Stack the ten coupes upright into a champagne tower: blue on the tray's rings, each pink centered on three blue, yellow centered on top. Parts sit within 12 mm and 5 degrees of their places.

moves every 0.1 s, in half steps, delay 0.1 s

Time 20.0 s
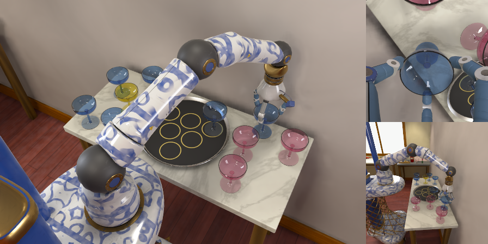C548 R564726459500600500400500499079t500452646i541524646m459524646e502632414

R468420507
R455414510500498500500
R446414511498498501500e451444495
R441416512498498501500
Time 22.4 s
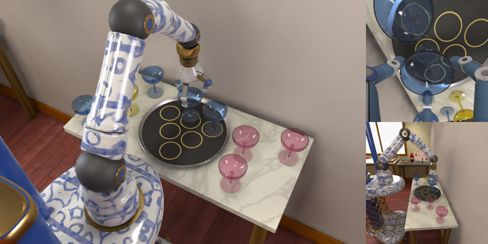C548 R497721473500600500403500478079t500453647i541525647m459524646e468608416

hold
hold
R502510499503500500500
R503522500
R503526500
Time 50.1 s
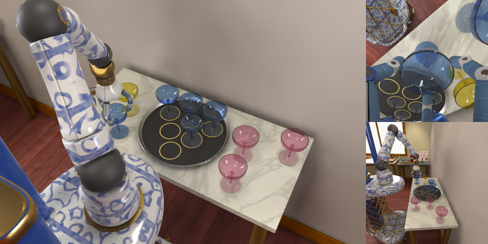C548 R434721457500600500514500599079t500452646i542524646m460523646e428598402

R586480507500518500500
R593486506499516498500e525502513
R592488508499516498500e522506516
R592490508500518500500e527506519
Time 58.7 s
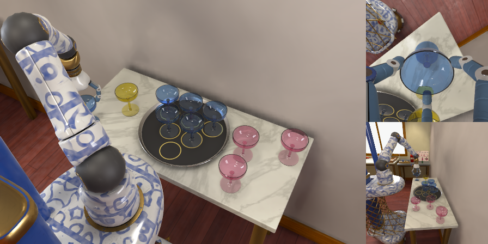C548 R400727473500600500507500600079t500452646i542524646m460524646e410612411

R526460478500490500500
R543462464500486500500e527460466
R559468449500484500500
R570476441500482500500
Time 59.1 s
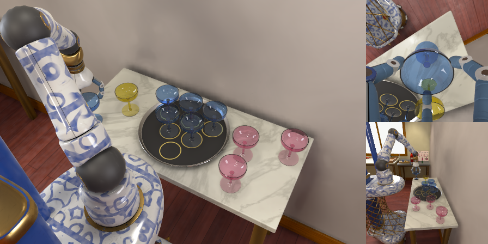C548 R409719465499600501496499600079t500452646i542524646m460524646e417603404

R579478442499482498500
R581478445499484498500
R584480448497484500500
R586482451497484500500
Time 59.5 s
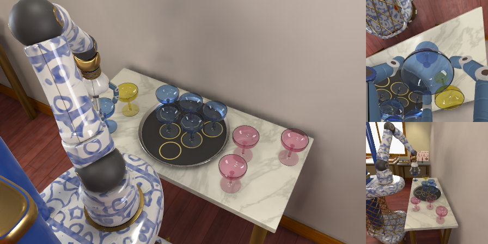C548 R427715453499600501483499599079t500452646i542524646m460524646e429594395

R590484456499484498500
R591484460499484498500
R592486465499484498500
R594488468499484498500
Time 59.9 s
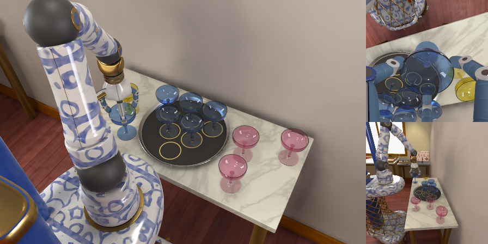C548 R447711444499600501471499596079t500452646i542524646m460524646e440590387

R595490472499482498500
R597494476499482498500
R594500481499484498500
R585506485499484498500e511506521
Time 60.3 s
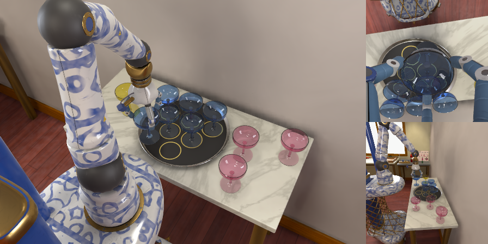C548 R467710439499600501458499591079t500452646i542524646m460524646e446589386

R565524490498484497500
R542540495499484498500
R520542500500488497500
R509536498500492497500
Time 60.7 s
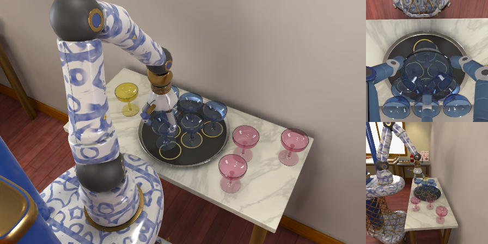C548 R478718438499600500448500586079t500452646i542524646m460524646e448592395

R500520497
R500506500500500500500
hold
R500498500
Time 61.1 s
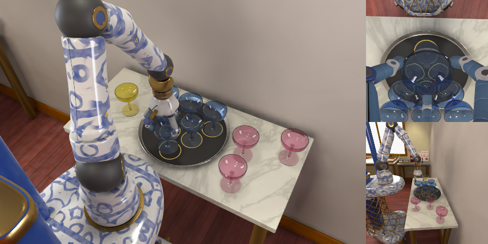C548 R478720437500600500447500585079t500452646i542524646m460524646e448593397

hold
R502502499
R504508499
R504512499
R502516499
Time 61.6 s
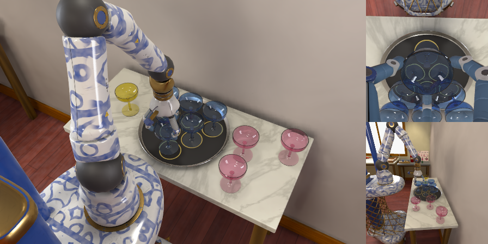C548 R478722437500600500447500585079t500452646i542524646m460524646e449594399

R502520499
R502522499
R500518500
R500510500
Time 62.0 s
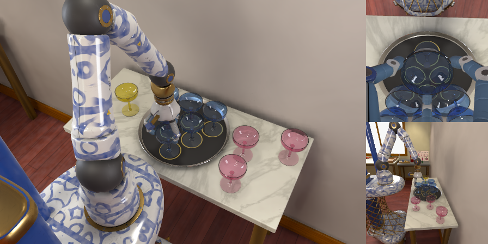C548 R478727437500600500447500585079t500452646i542524646m460524646e450596403

R500506500
R500504500
hold
hold
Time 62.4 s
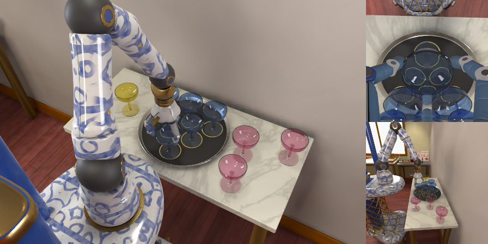C548 R478728437500600500447500585082t500450646i543524646m458524646e450596404

Rt500508499i489493498m511494498
Rt500503500i496498500m504498500
Rt500499500i501500500m499500500
Rt500499500i501501500m499501500
Rt500498500i501501500m498501500
Rt500498500i502501500m498501500
Rt500496500i504502500m495503500
Ri503502500
Rt500498500
hold
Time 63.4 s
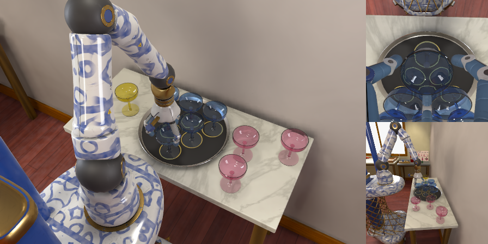C548 R478728437500600500447500585092t500446646i547527646m453527646e451596404

hold
hold
R499480498
R502460499
R506446495
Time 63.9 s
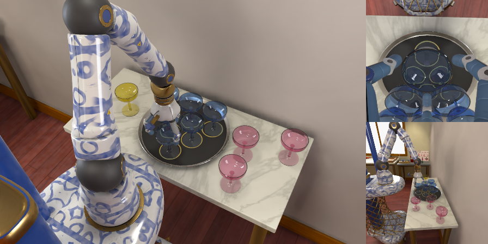C548 R479723437500600500447500585092t500446646i547527646m453527646e450594400

R515444491
R534458479
R553478467
R570492456
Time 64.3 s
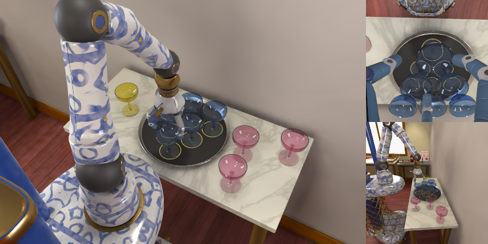C548 R486714433500600500447499585092t500446646i547527646m453527646e451591391

R579498449
R581500448e525506506
R581500448
R583500447
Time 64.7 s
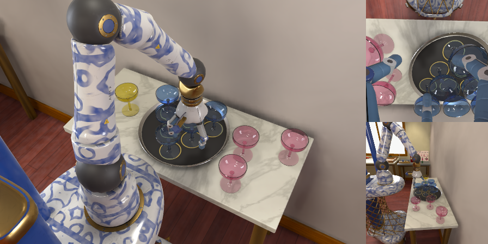C548 R504714421499600501447499585092t500446646i547527646m453527646e458592391

R584502448
R584504448
R579506449
R570512454
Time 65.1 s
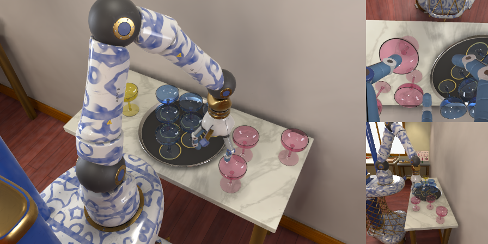C548 R522715410499600501447499585092t500446646i547527646m453527646e468594393

R556520464
R536528478
R517530489
R506518498
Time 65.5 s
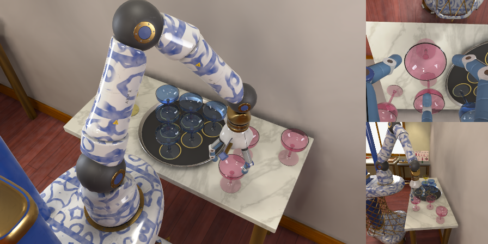C548 R531721404499600500447499585092t500446646i547527646m453527646e476598396

hold
R500500500
hold
R500502500t500497500i502501500m498501500
R499512498499500498500i503502500e501506512
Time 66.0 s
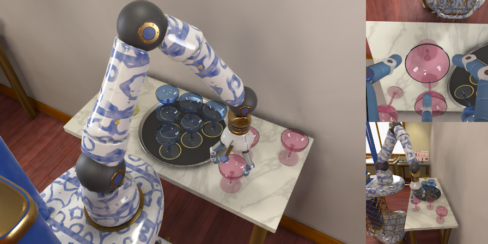C548 R531722404500600500447500585093t500445646i547527646m453527646e477599396

R498524497m498501500e508510517
R499528498
R500526497
R499518498
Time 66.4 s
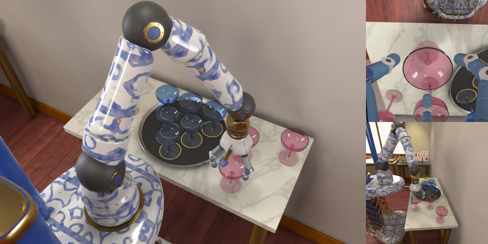C548 R531727404500600500447500585097t500443646i549529646m451528646e479601399

R500510500
R500504500
hold
hold
